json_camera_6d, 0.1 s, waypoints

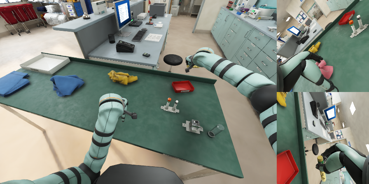R 346 -173 695, 38 39 84, -23 -83 50, 10, tips 13 28 104, 17 50 105, 3 51 105. L -71 101 539, 0 69 72, -7 72 -69, 81, tips 13 10 103, 18 -89 104, 3 -89 105. Base. Camera 640, 0 -69 -72
{"right": {"position": [0.346, -0.173, 0.695], "rotation": [-0.894, 0.386, 0.230, -0.232, -0.834, 0.500], "gripper": 0.010, "thumb": [0.013, 0.028, 0.104], "index": [0.017, 0.050, 0.105], "middle": [0.003, 0.051, 0.105]}, "left": {"position": [-0.071, 0.101, 0.539], "rotation": [0.997, 0.052, -0.052, -0.074, 0.721, -0.689], "gripper": 0.081, "thumb": [0.013, 0.010, 0.103], "index": [0.018, -0.089, 0.104], "middle": [0.003, -0.089, 0.105]}, "base": [0.000, 0.000, 0.000]}

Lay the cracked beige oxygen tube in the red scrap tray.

{"right": {"position": [0.346, -0.179, 0.709], "rotation": [-0.865, 0.427, 0.264, -0.254, -0.826, 0.504], "gripper": 0.000, "thumb": [0.012, 0.039, 0.101], "index": [0.017, 0.044, 0.104], "middle": [0.003, 0.048, 0.104]}, "left": {"position": [-0.071, 0.101, 0.539], "rotation": [0.997, 0.052, -0.053, -0.074, 0.722, -0.688], "gripper": 0.081, "thumb": [0.013, 0.010, 0.103], "index": [0.018, -0.089, 0.104], "middle": [0.003, -0.089, 0.105]}, "base": [0.001, 0.001, -0.001]}
